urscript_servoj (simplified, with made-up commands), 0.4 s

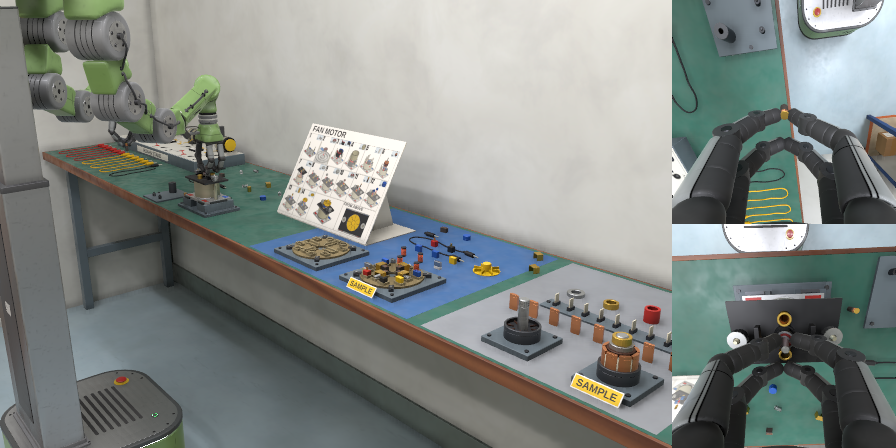R joints -33 17 31 60 128 138 71, 493 80 126, -1 1 -100, 0 100 1, 8, tips 18 -9 144, 18 15 144, -18 7 144, -18 -8 144. L joints 42 -22 77 57 61 -148 10, 369 461 177, 0 -1 -100, -99 14 0, 4, tips 19 10 146, 18 -10 146, -18 -4 145, -18 6 145. Torso joints 758. Base. Camera -548 -1906 641, 58 75 -30, 79 -62 -2
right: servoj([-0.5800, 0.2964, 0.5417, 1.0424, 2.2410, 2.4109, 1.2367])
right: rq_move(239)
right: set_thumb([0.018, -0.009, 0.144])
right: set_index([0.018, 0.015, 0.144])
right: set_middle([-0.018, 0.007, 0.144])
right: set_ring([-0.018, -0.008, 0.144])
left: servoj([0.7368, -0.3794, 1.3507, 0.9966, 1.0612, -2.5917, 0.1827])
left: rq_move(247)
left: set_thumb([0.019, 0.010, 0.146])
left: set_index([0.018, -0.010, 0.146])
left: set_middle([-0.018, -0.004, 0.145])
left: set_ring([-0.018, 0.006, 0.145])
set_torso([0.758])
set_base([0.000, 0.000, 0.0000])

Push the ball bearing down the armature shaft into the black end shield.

right: servoj([-0.5868, 0.2804, 0.5432, 1.0558, 2.2333, 2.4048, 1.2443])
right: rq_move(255)
right: set_thumb([0.018, -0.006, 0.144])
right: set_index([0.018, 0.005, 0.142])
right: set_middle([-0.018, 0.003, 0.142])
right: set_ring([-0.018, -0.005, 0.142])
left: servoj([0.7354, -0.3783, 1.3528, 0.9936, 1.0621, -2.5935, 0.1854])
left: rq_move(255)
left: set_thumb([0.019, -0.003, 0.140])
left: set_index([0.018, 0.010, 0.137])
left: set_middle([-0.018, 0.012, 0.137])
left: set_ring([-0.018, -0.011, 0.137])
set_base([0.000, 0.000, 0.0001])
